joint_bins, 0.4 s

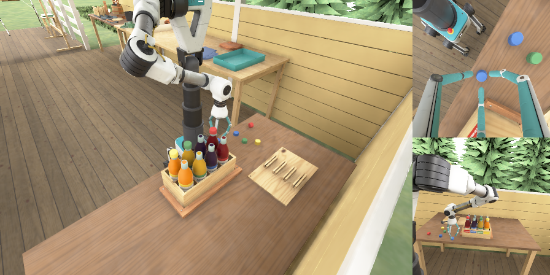R joints 73 34 -120 119 55 -65 89, 395 -79 41, 0 0 -100, 99 13 0, 45, tips 0 -29 200, 25 14 200, -25 15 200. Torso joints 486. Base. Camera 1005 -591 721, -62 44 -66, 57 82 2

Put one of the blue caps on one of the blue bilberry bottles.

128 127 128 127 130 128 127 66 128 128 128 128 128 128 128 128 128 128 128 128 128
